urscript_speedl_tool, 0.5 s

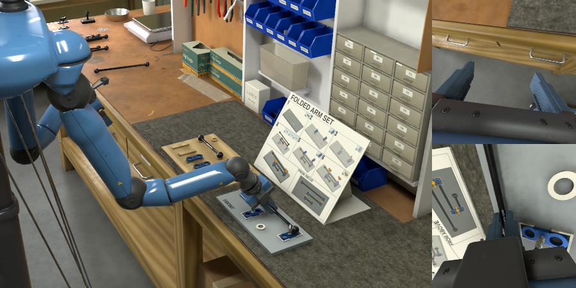R 175 1155 1667, 51 82 28, -72 58 -39, 9. L -443 1091 2212, 27 81 52, 52 33 -78, 94. Base. Camera 1192, 0 48 87, 100 0 0

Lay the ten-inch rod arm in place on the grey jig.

speedl(in_tool([0.001, -0.001, 0.001, 0.00, 0.00, 0.00]), a=5) # right
rq_move(191) # right
speedl(in_tool([0.000, 0.000, 0.000, 0.00, 0.00, 0.00]), a=5) # left
rq_move(0) # left
set_base([0.000, 0.000, 0.000])
